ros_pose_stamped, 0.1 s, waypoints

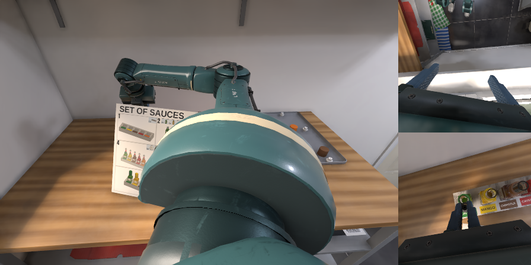R 416 -651 1044, 16 -48 -86, -95 -30 -1, 12. L 459 189 1254, 0 0 -100, 0 100 0, 110. Base. Head -76 36. Camera 51 -85 1398, 20 -78 -59, -97 -25 0
right_pose: {position: {x: 0.4159, y: -0.6509, z: 1.0445}, orientation: {x: 0.776, y: -0.573, z: 0.215, w: 0.151}}
right_gripper: {position: 0.0120}
left_pose: {position: {x: 0.4589, y: 0.1886, z: 1.2541}, orientation: {x: -0.001, y: -1.000, z: 0.001, w: 0.000}}
left_gripper: {position: 0.1100}
base: {forward: 0.0000, left: 0.0000, turn_left: 0.000}
head: {pan: -1.322, tilt: 0.633}

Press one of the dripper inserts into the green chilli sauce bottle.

right_pose: {position: {x: 0.4232, y: -0.6641, z: 1.0426}, orientation: {x: 0.776, y: -0.573, z: 0.215, w: 0.150}}
right_gripper: {position: 0.0076}
left_pose: {position: {x: 0.4590, y: 0.1887, z: 1.2540}, orientation: {x: -0.001, y: -1.000, z: 0.002, w: 0.000}}
base: {forward: -0.0006, left: -0.0003, turn_left: 0.000}
head: {pan: -1.318, tilt: 0.632}
